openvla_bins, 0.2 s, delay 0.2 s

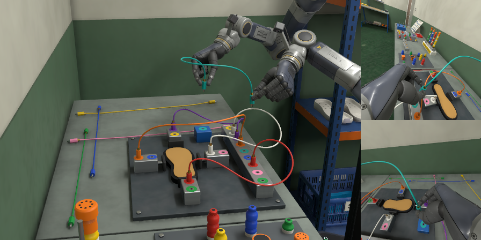R 74 -119 1311, -1 94 -34, -100 0 4, 2, tips 13 35 124, 16 59 125, 6 45 63, -10 43 56, -22 42 51. L 204 -67 1167, -80 59 12, -14 -37 92, 2, tips 10 -35 124, 16 -57 126, 6 -45 63, -10 -43 56, -22 -42 51. Base. Camera 593, 0 -93 -38

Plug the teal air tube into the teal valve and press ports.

128 128 128 128 128 128 0 128 128 128 128 128 128 128 128 128 128 128 128 128 128 128 128 128 128 128 128 128 1 128 128 128 128 128 128 128 128 128 128 128 128 128 128 128 128 128 128
